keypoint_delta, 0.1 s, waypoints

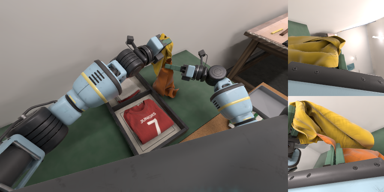R 112 406 494, -92 7 39, 35 59 73, 3. L 96 291 503, 69 6 72, 40 -87 -30, 3. Base. Head -15 52. Camera 1397, 0 79 61, 100 0 0

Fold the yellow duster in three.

R499499501502503502498499494 L500501500497504502502497498 B500500500
